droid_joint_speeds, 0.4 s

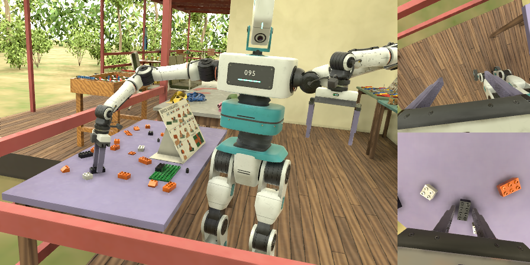R joints 60 74 -91 70 -91 53 -150, 420 -590 22, 10 -6 -99, 53 85 0, 52. L joints -3 113 12 125 114 -83 36, 328 362 325, 0 0 -100, 0 -100 0, 128. Torso joints 400. Base. Camera 1544 430 618, -88 -41 -26, -44 90 7

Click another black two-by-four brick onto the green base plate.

[-0.01, -0.01, 0.00, -0.01, 0.00, -0.01, 0.00, 0.90, 0.00, 0.00, 0.00, 0.00, 0.00, 0.00, 0.00, 0.00, 0.000, 0.000, 0.000, 0.000]
